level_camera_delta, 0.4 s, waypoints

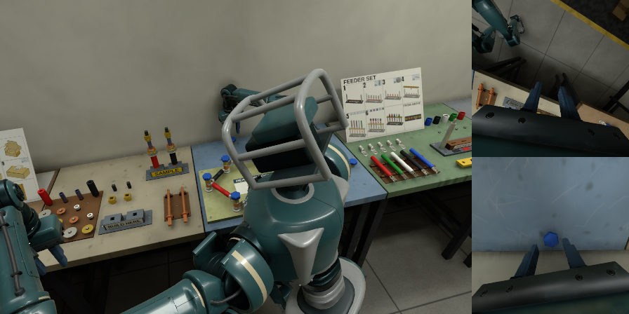R -60 754 1153, 0 100 -1, -91 0 -42, 47. L -441 555 348, 1 100 0, -90 1 -43, 33. Base. Camera 822, -3 62 79, 100 6 0

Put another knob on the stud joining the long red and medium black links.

R499535501501502500500 L500500500
